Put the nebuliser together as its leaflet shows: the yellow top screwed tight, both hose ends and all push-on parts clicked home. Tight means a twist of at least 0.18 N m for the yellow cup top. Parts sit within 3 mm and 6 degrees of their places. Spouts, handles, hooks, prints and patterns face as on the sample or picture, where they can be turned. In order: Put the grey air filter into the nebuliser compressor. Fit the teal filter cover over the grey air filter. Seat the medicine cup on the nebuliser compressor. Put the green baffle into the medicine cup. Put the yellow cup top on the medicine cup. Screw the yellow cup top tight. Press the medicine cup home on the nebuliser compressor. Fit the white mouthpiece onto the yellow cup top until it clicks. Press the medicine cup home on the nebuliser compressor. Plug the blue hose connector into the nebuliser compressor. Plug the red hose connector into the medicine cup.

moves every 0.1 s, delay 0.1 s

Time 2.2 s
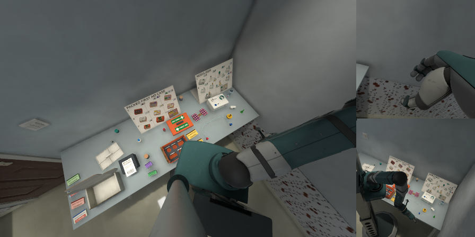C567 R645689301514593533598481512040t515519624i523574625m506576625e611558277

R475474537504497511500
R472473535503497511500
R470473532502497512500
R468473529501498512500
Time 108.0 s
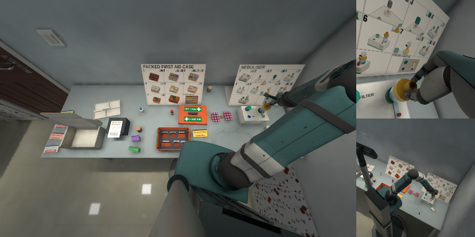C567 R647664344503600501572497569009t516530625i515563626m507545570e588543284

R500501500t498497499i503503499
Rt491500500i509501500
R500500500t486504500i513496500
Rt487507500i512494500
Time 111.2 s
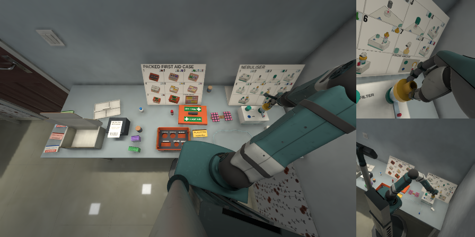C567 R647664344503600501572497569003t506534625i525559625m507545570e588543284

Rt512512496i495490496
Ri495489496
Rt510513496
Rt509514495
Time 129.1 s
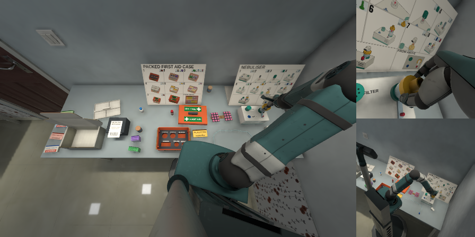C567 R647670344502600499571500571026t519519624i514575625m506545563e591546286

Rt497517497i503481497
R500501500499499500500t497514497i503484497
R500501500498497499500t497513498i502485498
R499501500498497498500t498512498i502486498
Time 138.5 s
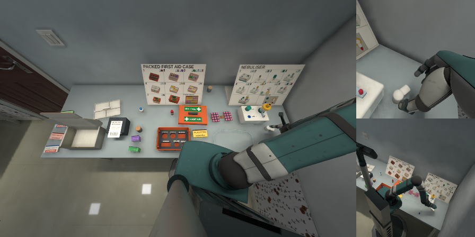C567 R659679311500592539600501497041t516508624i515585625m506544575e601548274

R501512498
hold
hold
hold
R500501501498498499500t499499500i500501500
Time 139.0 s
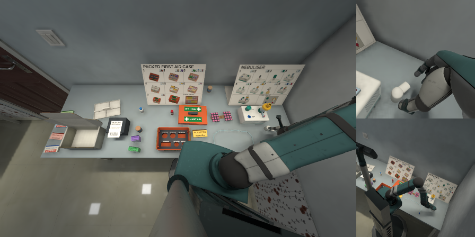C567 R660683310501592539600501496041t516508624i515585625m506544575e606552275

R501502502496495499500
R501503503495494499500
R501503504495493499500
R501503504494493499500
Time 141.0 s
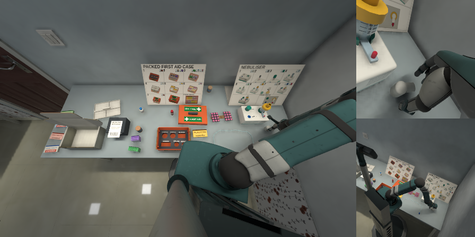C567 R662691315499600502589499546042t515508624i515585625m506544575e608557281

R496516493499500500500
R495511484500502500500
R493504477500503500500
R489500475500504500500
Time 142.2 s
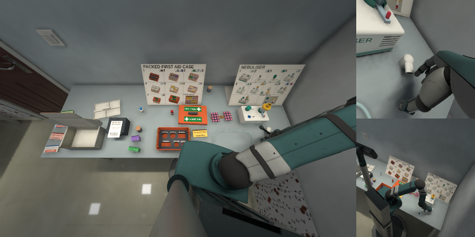C567 R651695299500600500591500542042t515508624i515585625m506544575e610557276

R502486501505507501500
R501490502506508501500
R501495503507508501500
R500498503507509501500
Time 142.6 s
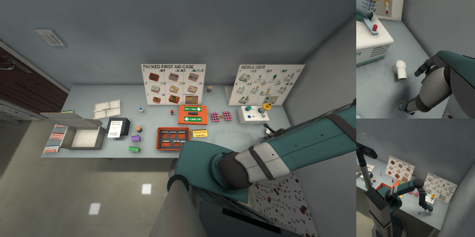C567 R652690300499600506594499535042t515508624i515585625m506544575e607553274

R500498503507509501500
R500498502507508501500
R500498502507508501500
R500498503507508502500
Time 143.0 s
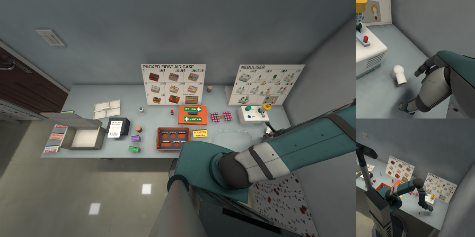C567 R652689302499599517598497522042t515508624i515585625m506544575e607553274

R500498503507508502500
R500498503507508501500
R500498502508508501500
R500498502508508502500
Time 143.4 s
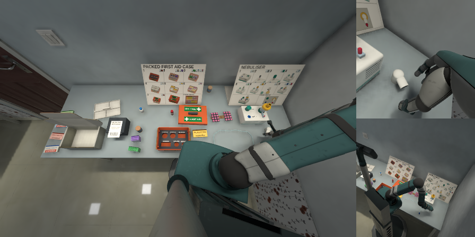C567 R652688303499596527600498510042t515508624i515585625m506544575e607553275

R500498503507508502500
R500498502506506501500
R500498501505505501500
R500499501
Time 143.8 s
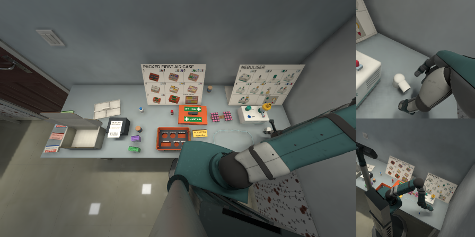C567 R653687305501593537600500498042t515508624i515585625m506544575e607553275

hold
hold
hold
R501501501503502499500t500504500i500495500
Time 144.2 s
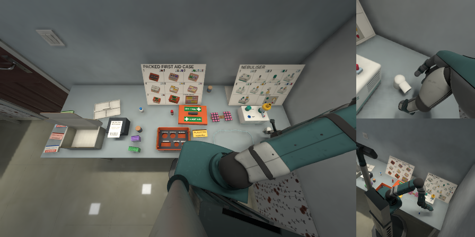C567 R653686305501592539600500496042t515508624i515585625m506544575e607553275

R502502503505504498500
R504503505507505498500t500504500i500495500
R505503506509506498500t500504500i500496500
R505504506510507498500
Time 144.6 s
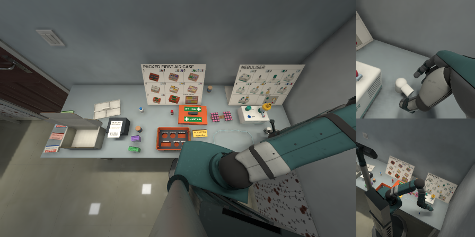C567 R654687307506588547599499489035t515512624i515580625m506544575e609555276

R505504506510507498500t500503500
R506504506510506498500i500496500m500500499
R506504506510506498500t501506499i501492499m500500497
R505504506510506498500t500502500i500498500m500499500
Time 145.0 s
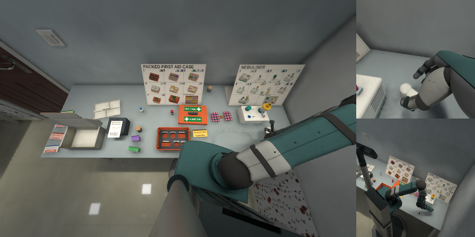C567 R657689310514580558598498479030t515515624i515576625m506544574e612561279

R505506506510506499500i500503500m500500501
R504512505509505499500t500498500
R503518504507503499500t500499500
R502518502
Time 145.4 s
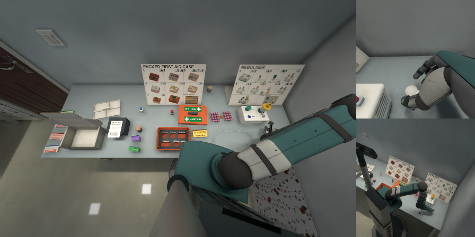C567 R659692313520571568596500472029t515516624i515577625m506544574e616568281

R501514500
R500508499
hold
R500500499500500500500
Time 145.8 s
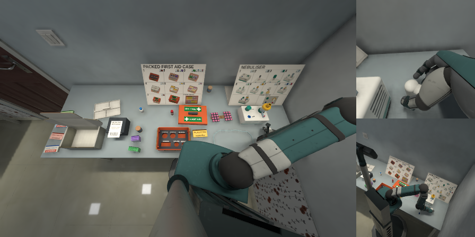C567 R659697313521570569596500471029t515516624i515577625m506544574e620575283

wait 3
Rt500505500i500495500
hold
Rt500505500i500495500
Rt500504500i500496500
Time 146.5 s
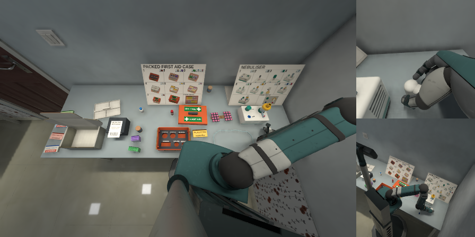C567 R659697313521570568596500471024t515519624i515574625m506544574e620575283

Rt500504500i500496500
Rt500504500i500496500
Rt500504500i500496500
Rt500504500i500496500
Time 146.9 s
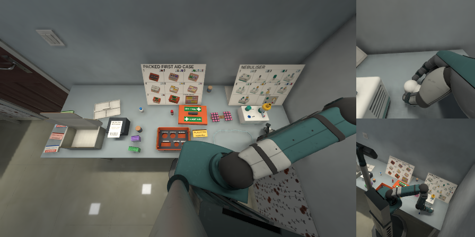C567 R659697313521570568596500471017t515524624i515569625m506544574e620575283

Rt500504500i500495500
Rt500502499i500497499
Rt501506498i501494498m500500498
Rt501510497i501490497m500500497
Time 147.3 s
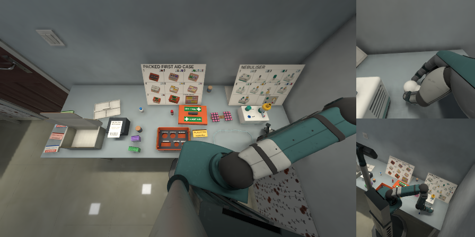C567 R659697313521570568596500471014t515526624i515566625m506544574e620575283

Ri501491498m500500497
Ri501491498m500500497
Rm500500497
Rm500500497
hold
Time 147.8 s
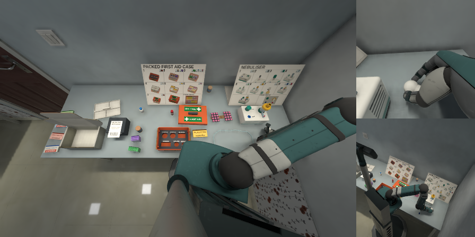C567 R659697313521570568596500471013t515527624i515566625m507544569e620575283

Rm500500497
R500501500
Rt500509498m500500497
R501501501497498501500
R501500501492495502500m500500497
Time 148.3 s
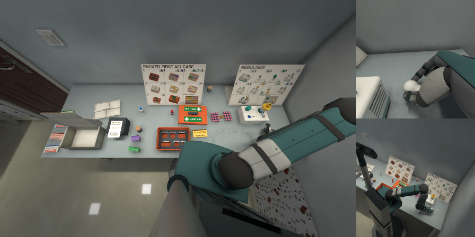C567 R659697313521570569596500471013t515527624i515566625m507544566e620575283

R501499502489493503500
R501499502488492503500
R501499502488492503500
R501499501489492502500
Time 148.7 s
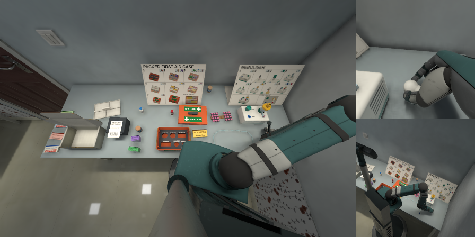C567 R659697314513580559598500479013t515527624i515566625m507544563e617570282

R501499501490492501500
R502500502491492501500
R502500502491493501500
R501500501492493501500
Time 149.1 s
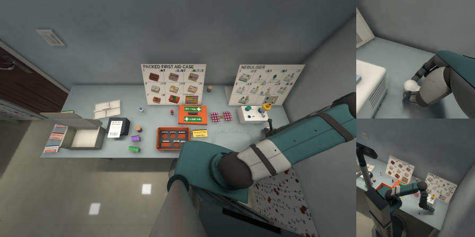C567 R660697314505588547600499491013t515527624i515566625m507544563e615566282

R500500501494494501500
R500499501
R500499501499499500500
hold
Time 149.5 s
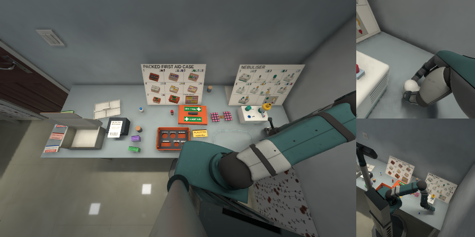C567 R660697314500592540600500499013t515527624i515566625m507544563e614564281

hold
R501492500t500510498i501489497m500501500
R501482500
R500471499i502489497
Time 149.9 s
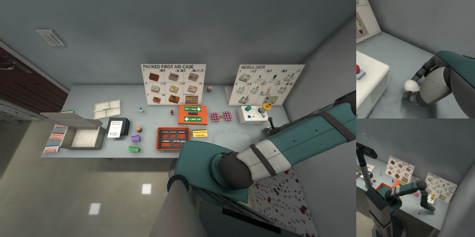C567 R660696314500592539600500499013t515527624i515566625m507544563e613563281

R499463499t501511498
R500456500
R500452501
R500451501
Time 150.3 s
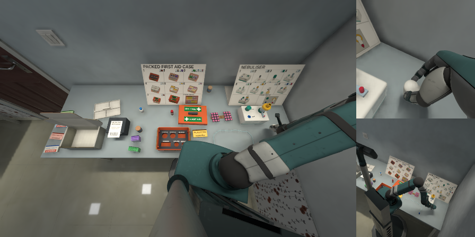C567 R660681313500592539600500499013t514527624i516566625m507545563e604551276

R499451501
R498452505500499500500
R495455512500497500500
R490467525500495501500
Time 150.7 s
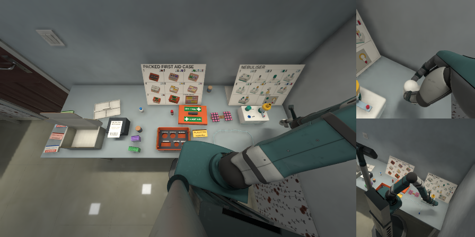C567 R659659314500592540600500500013t514527624i516566625m507545563e589538269

R486481537500492501500
R484491545501491500500
R482498546501490500500
R482503542500491501500
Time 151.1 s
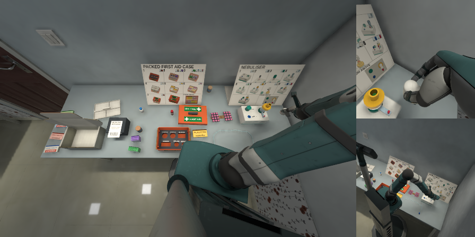C567 R654649328495592540599500510013t514527624i516566625m507545563e581534269

R484506536500492501500
R490511524501495500500t502511497
R495513511
R498509503
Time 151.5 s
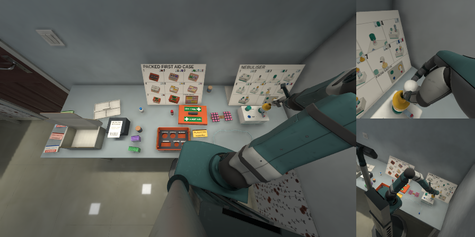C567 R648652342491592539598501521013t515527624i516566625m507545563e583537276

hold
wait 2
R500500500
R500501500
R499502501501500499500
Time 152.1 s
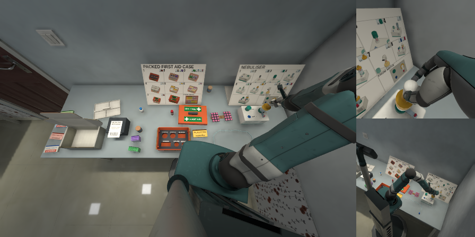C567 R647654343491591539598501522013t515527624i516566625m507545563e584538277

R499502501
R499502501501500499500
R499502500501500498500
R499503500
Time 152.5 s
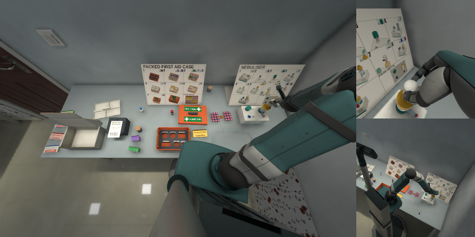C567 R647655344492591541598499522013t515527624i516566625m507545563e584538278

R500504500
R500505500500500500500
R500505500
R500505499
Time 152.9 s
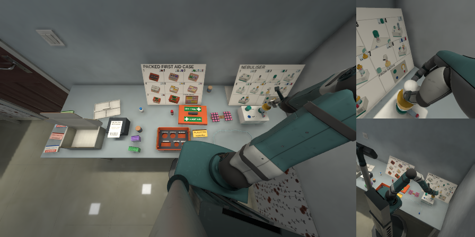C567 R647657344493591541598498522013t515527624i516566625m507545563e585539279

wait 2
R500502500
hold
Rt501513497i501488497
R500503499t501514496i501486496
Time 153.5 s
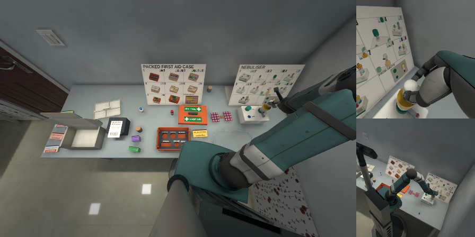C567 R647658344493591541598498522013t516527624i516566625m507545563e586540279

R499504499
R499504499
hold
hold
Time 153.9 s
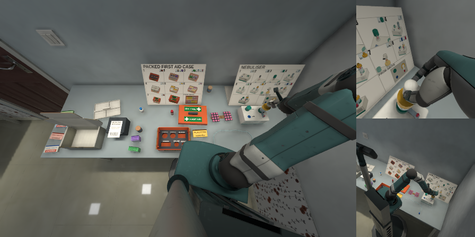C567 R647658344493591542598497522013t516527624i515566625m507545563e586540280

R499505499
R499506499
hold
hold
Rt500515496i503484495
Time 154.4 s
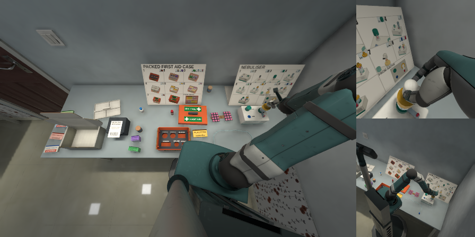C567 R647658344493591542598497522013t516527624i515566625m507545563e586540280

R499506499499499500500t500516496i503483495
R499507499
R499507500498499501500
hold
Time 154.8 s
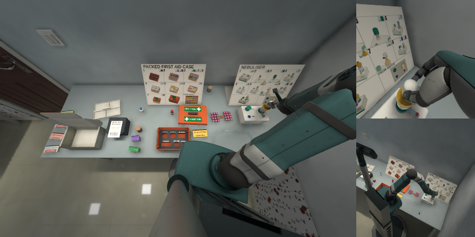C567 R647659343493591541597497523013t516527624i516566625m507545563e586540280

hold
R499504499
hold
Rt500518495i503482494
R499505499i503481494
R499505499499499500500t500519494
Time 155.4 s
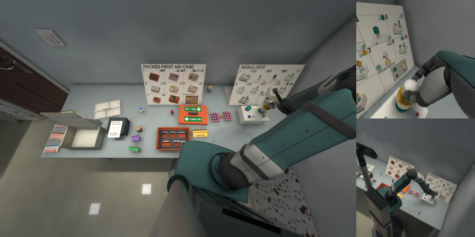C567 R647659343493591540597497523013t516527624i516566625m507545563e587540280

R498506500
R498506500498499500500
hold
hold
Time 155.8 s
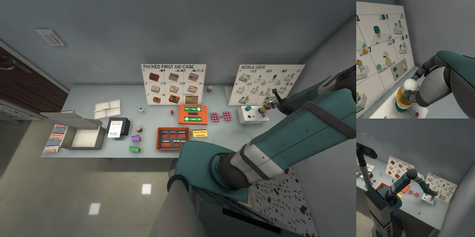C567 R647659343493592540597497524012t517528624i517566625m507545563e587540280

R498508499499500501500
R498509499
R498509499
hold
hold
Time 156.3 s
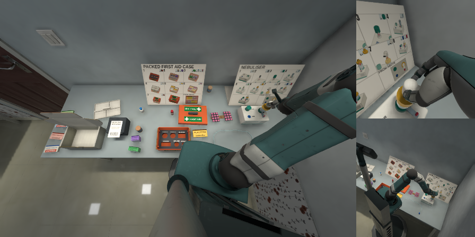C567 R647660343493592540597497524012t517528624i517566625m507545563e587541281

R498510499
R498511499
R498511499
hold
hold
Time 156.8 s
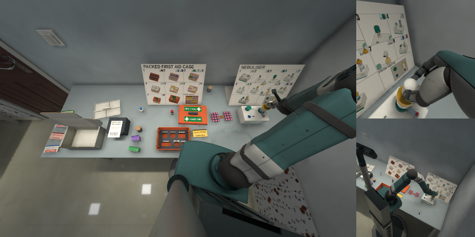C567 R647660343493591540597496524012t517528624i517566625m507545563e587541281

R498512498
R498514498
hold
hold
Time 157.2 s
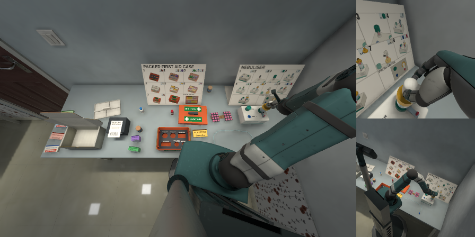C567 R647661343494591540597496524012t518529623i517567625m507545563e588541281

hold
R499508499
R500506500
R500503501
R500501501
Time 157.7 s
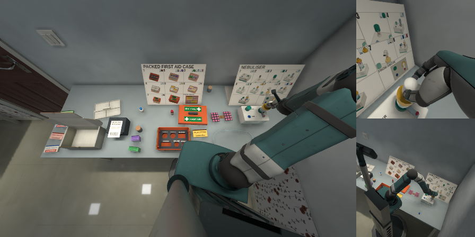C567 R647661343493592539597497524012t517528624i517567625m507545563e588541281

hold
hold
R500501500t501517495i501481494
Rt501515496i501483495
R500501500t500514497i501485496
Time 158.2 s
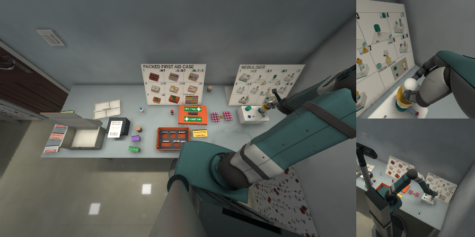C567 R647660343493592539597498524013t517528624i516567625m507545563e587541280

Rt500513497i501486496
Rt500512497i501487497
hold
Rt501511497i502488497
R500501499
R500500499
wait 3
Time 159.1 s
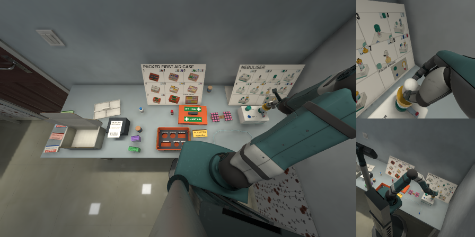C567 R647660343492592539597498524013t516528624i516567625m507545563e587541280

Rt500508498i501491498
Rt500503499i500497499
Rt500499500i500501500
Rt500497500i500503500
Rt500495500i500505500
Rt500487500i500512500m500499505
Rt500490500i500510500m500499506
Rt499493500i499505500m500500506
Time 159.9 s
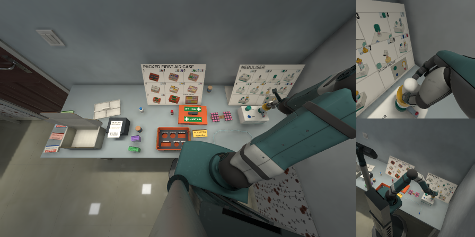C567 R647660343492592539597498524024t516521624i516574626m507545564e587541280

Rt499498500m500500506
Rm500500505
hold
Rm500500502
